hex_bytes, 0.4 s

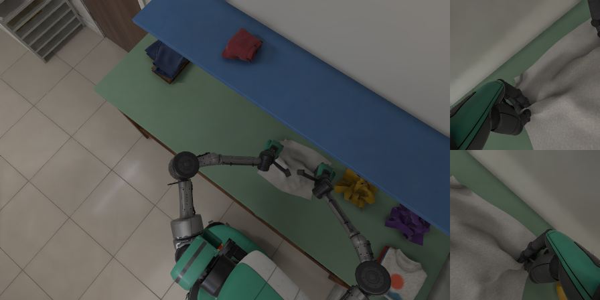R 422 1204 222, 0 100 0, 56 -1 83, 0, tips 9 54 118, 21 52 125, 4 64 125, -13 53 122, -28 55 109. L 229 1204 314, 1 100 0, -57 1 -82, 0, tips 17 -49 120, 22 -60 125, 4 -64 124, -12 -58 121, -28 -87 110. Base. Camera 1219, 0 96 27, 100 0 0

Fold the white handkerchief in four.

7E47F76517E27F5800FFF8008008008008008008008008008008008008008008008067F165C81B7F881DFFF8077F27FB7FE80E800800800800800800800800800800800800800
